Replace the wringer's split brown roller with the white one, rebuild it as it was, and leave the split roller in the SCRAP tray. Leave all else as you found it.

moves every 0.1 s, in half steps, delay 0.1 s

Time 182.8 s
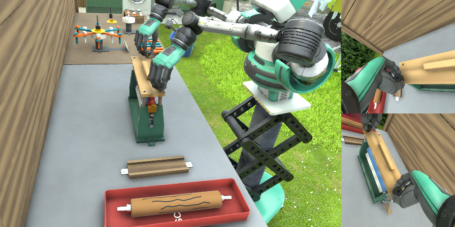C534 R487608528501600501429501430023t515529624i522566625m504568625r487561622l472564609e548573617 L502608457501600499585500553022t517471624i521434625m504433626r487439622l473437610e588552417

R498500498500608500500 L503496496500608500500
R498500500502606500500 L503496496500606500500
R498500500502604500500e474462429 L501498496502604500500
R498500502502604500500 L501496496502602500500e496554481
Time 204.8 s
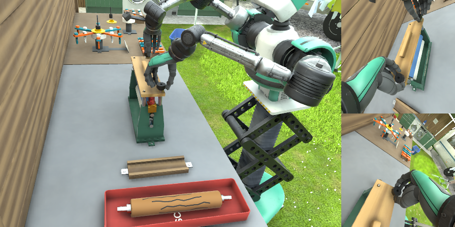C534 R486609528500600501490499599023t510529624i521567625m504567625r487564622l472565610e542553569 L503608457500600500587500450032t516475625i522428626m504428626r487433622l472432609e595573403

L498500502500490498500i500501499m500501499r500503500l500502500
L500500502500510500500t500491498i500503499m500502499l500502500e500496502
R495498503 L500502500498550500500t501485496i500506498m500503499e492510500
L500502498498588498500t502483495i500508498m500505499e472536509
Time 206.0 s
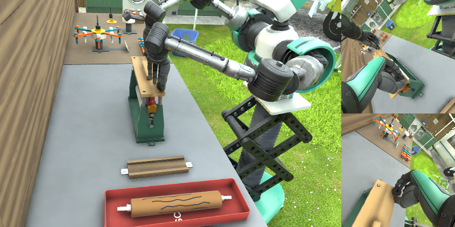C534 R486609528500600501490499599023t510529624i520568625m504567625r487564622l472565610e542553569 L503608456500600501490501401021t521469624i521434625m504434625r487438622l473436609e576579417

R500500502500500500500
hold
R498500502 Lt491487496
hold
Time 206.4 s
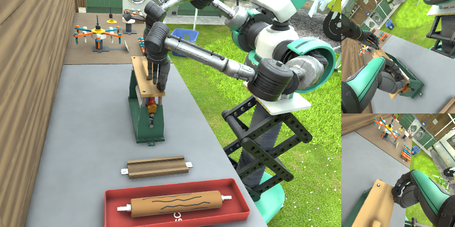C534 R487609528500600501490499599023t511529624i521568625m504567625r487564622l472565610e542553569 L503608456500600500490500401021t520470624i521434625m504433625r487438622l473436609e576579417

R500500502500500500500
Lt490487496
hold
hold
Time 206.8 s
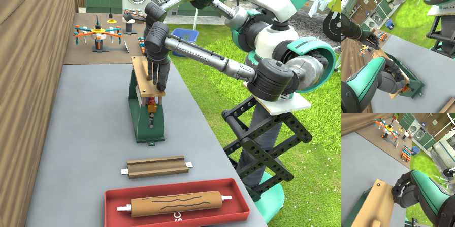C534 R487609528499600502489498599023t512529624i521568625m504567625r487564622l472565610e542553569 L503608456500600500490500401021t520470624i521434625m504433625r487438622l473436609e576578417

R500500502500500500500
hold
hold
R498500502
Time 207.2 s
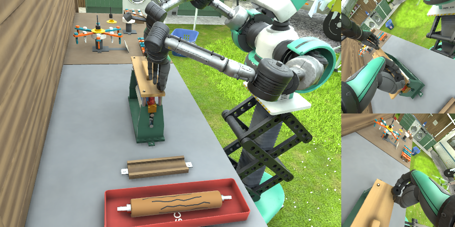C534 R487609528499600502488498599023t512530624i521568625m504567625r487564622l472565610e542552569 L503608456500600500490500401021t519470624i521434625m504433625r487438622l473436609e576578417

hold
Rt506508498i499495499m500499500 Lt494493498i500504499m501503499
Rt501501500i500499500m500499500 Lt500499500i500501500m500501500
Rt500499500i500501500m500501500r500501500l500501500 Lt500501500i500499500m500499500r500499500l500499500
Rt501499500i500502500m500502500r500502500l500502500 Lt499501500i500498500m500498500r500498500l500498500
Rt502498500i500503500m500503500r500503500l500503500 Lt498502500i500497500m500497500r500497500l500497500
Rt502498500i500503500m500504500r500504500l500504500 Lt498502500i500497500m500497500r500496500l500496500
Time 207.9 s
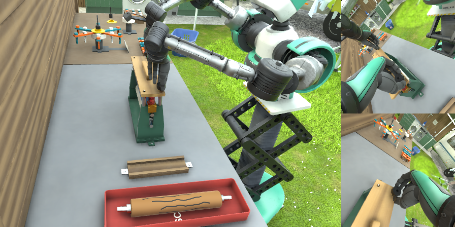C534 R487609528499600502489498599027t511527624i521570625m504568625r487565622l472567610e542553569 L503608456500600500489500401025t521472624i521433625m504432625r487436622l473435609e575578417

Rt503490500i500508500m500508500r500512500l500511500 Lt497510500i500492500m500492500r500488500l500488500
Rt503486500i500509500m500509500r500512500l500513500 L500498500t496515499i500489500m500490500r500485500l500487500
Rt503488500i500507500m500508500r500511500l500511500 Lt496513499i500492500r500488500
Rt501495500i500502500r500505500 Lt497506500l500494500
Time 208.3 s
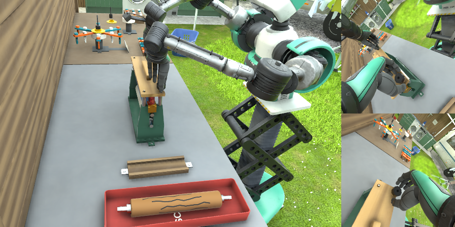C534 R486609528499600502489498599046t514516624i521578625m504576625r487577622l472578610e542553569 L503608457500600500489500401045t517483624i521423625m504423625r487423622l473423609e575578417

Li500499500l500497500
hold
R500490500498500500500t500496500i500504500m500505500r500505500l500505499 L500492500t500503500i500495500m500496500r500496500l500497500
R496470501496502499500t500490500i500510500m500510500r500510500l501507500 L502478500t500509500i500490500m500490500r500490500l500490500
R499450506498496500500t500485500i500515500m500515500r500515500l500514497 L504460499500498500500t500514500i500485500m500485500r500485500l500487498
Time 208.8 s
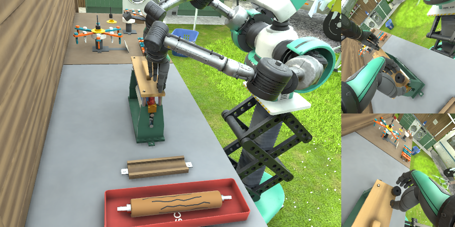C534 R486608528500600501489499599054t515512624i521581625m504582625r487582622l472584609e542553569 L503607456500600500489500401054t515488624i521419625m504419625r487418622l472417609e575578417

R508442512500480500500t500483500i500516500m500517500r500515500l500515495 L511446496500494500500t500517500i500483500m500483500r500483500l500486496
R517450516500462500500t500482499i500517499m500518500r501515500l500511495 L518446493500482500500t500518499i500486500m500482500r500482500l500487494
R521466518500446500500l500509496e526464564 L524462493500462500500i500491500
R522482521500434500500i500506499r500508499l500506497e529470579 L526478491500446500500i500494499
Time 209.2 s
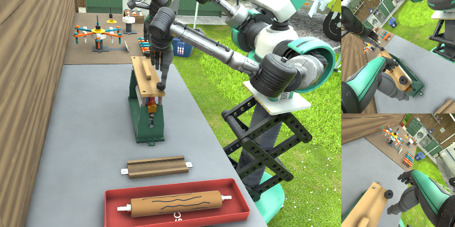C534 R488597530500600500472500596096t515491624i521603625m503603625r488601622l472599605e544548574 L505598455500600500499500400095t515509624i521399625m504398626r487397622l472400605e577575416

R524488521500430500500e529480588 L529486488500440500500
R526490522500430500500e528492591 L531488488500440500500i500498499l500499499
R526490524500430500500r500501500e530500592 L533488488500440500500
R526490524500430500500e532510592 L533490488500440500500
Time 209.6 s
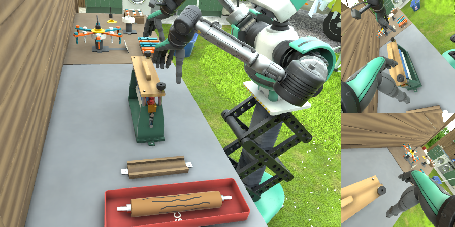C534 R493595535500600500429499570096t515487623i521606624m504606625r487607621l472604602e550543591 L511595453500600499540499408096t515512623i521396625m504394625r487393622l472397603e590574405

R526490524500430500500e534520593 L533490488502442500500
R526492524500430500500e535530591 L531490488502442500500
R526490524500430500500e535538587 L531490488500440500500
R526490524500430500500e535544581 L533488488500440500500
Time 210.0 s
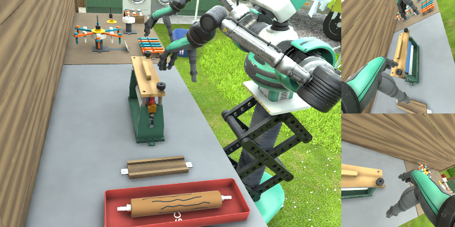C534 R498593540500600500404499527096t515487623i521606624m504606625r487607621l472604602e557547610 L518593450500600500574500433096t515512623i521398626m504394625r487393622l473399604e603574399

R523490525500430500500e536548575 L533488488500440500500
R523490525500430500500e536550566 L531490488500442500500
R524492523500432500500 L529492489500446500500
R521494518500442500500 L524492491500454500500
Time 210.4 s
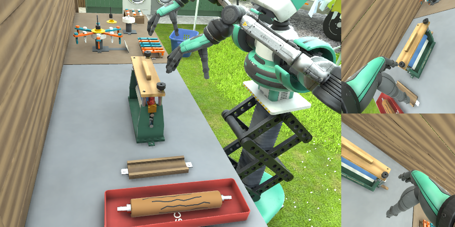C534 R503591545499600500403499477096t515487623i521606624m504606625r487607621l472604602e564556625 L524591448500600499595500469096t515512623i521398626m504394625r487393622l473399604e612573396

R515496515500456500500 L518494493500466498500
R508496510500472500500 L511498494500480498500
R503498505500486498500 L505498497500492500500
L502498498500498500500
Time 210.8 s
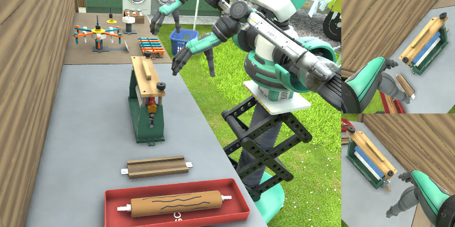C534 R505590548499600500413499451096t515487623i521606624m504606625r487607621l472604602e568564632 L528590447500600499600500490096t515512623i521398626m504394625r487393622l473399604e615572396

R500498498500500500500
hold
R502500500
hold
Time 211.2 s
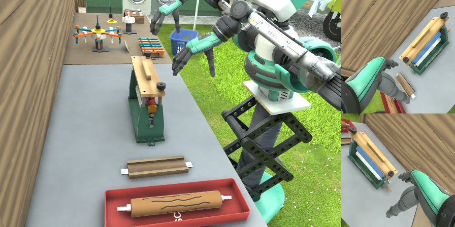C534 R505590548500600500413500450096t515487623i521606624m504606625r487607621l472604602e568564632 L528590447500600499600500491096t515512623i521398626m504394625r487393622l473399604e615572396

hold
hold
hold
hold
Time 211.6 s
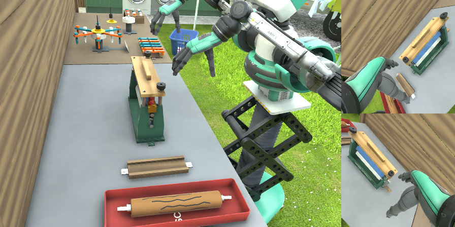C534 R506590548500600500413500451096t515487623i521606624m504606625r487607621l472604602e568564632 L528590447500600499600500491096t515512623i521398626m504394625r487393622l473399604e615572396

hold
hold
hold
hold
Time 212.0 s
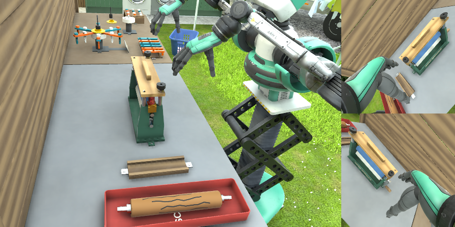C534 R506590548500600500413500451096t515487623i521606624m504606625r487607621l472604602e568564632 L528590447500600499600500491096t515512623i521398626m504394625r487393622l473399604e615572396

done
